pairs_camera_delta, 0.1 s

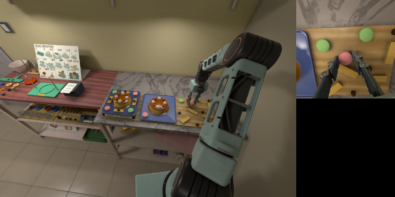R 317 24 857, 0 69 72, 99 -8 8, 40. Base. Camera 695, 0 -69 -72

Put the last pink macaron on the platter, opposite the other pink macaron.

position x=-35 y=-22 z=+0 rotation rx=-0.1 ry=+0.0 rz=-0.1 grip=-1 | base forward=+0 left=+0 turn_left=+0.0
